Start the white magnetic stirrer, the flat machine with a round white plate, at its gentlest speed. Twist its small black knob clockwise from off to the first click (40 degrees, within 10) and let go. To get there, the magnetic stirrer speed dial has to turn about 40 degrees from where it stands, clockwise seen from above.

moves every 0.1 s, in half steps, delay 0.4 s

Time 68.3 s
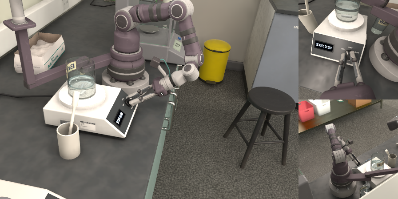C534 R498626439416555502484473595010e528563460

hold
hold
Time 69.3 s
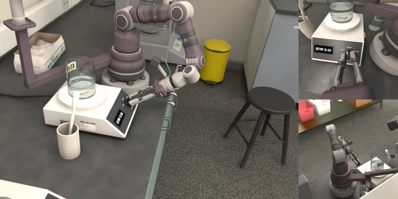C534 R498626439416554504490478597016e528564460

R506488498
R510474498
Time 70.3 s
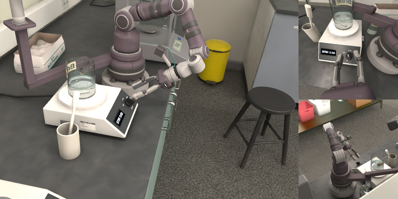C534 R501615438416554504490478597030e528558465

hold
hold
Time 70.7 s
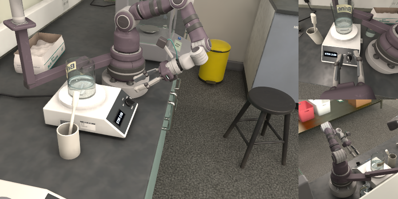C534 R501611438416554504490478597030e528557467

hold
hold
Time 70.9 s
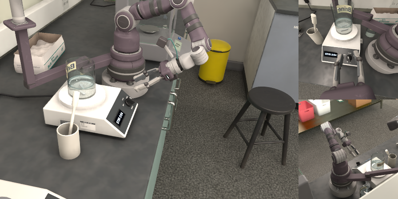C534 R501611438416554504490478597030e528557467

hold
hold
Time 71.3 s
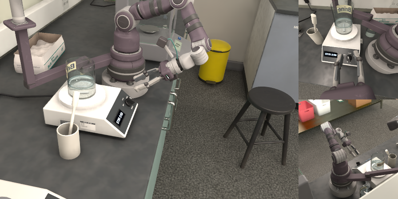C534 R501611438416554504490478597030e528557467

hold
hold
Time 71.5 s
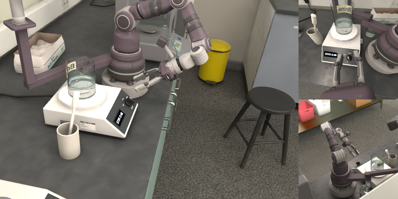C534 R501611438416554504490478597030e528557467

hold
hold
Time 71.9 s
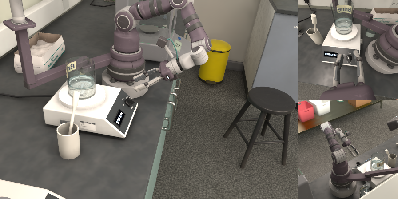C534 R501611438416554504490478597030e528557467

hold
hold
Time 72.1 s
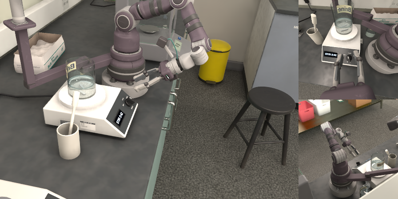C534 R501611438416554504490478597030e528557467

hold
hold
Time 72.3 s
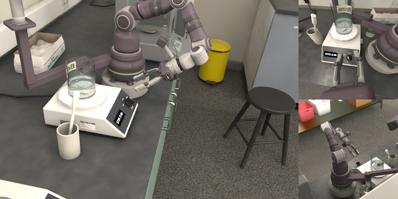C534 R501611438416554504490478597030e528557467

done
